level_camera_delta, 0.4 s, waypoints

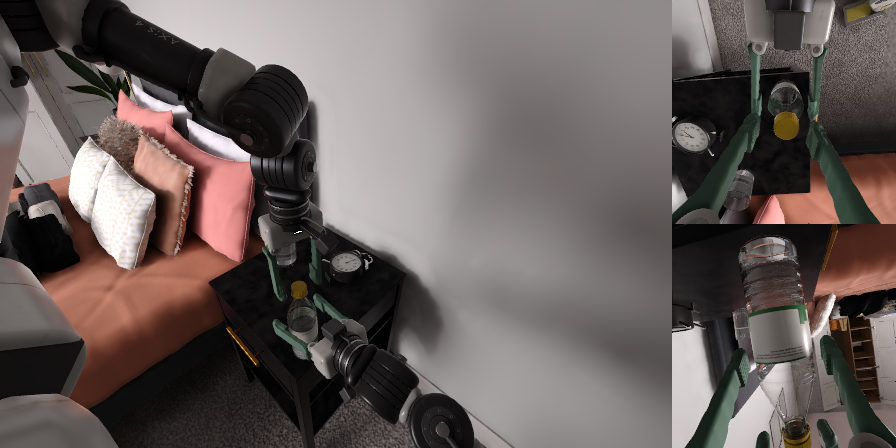R -78 508 378, -62 31 72, -76 0 -65, 90. L -74 405 376, 0 100 0, -84 0 -54, 60. Camera 626, 0 58 82, 100 0 0

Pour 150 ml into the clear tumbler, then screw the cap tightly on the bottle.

R518495479 L500478500
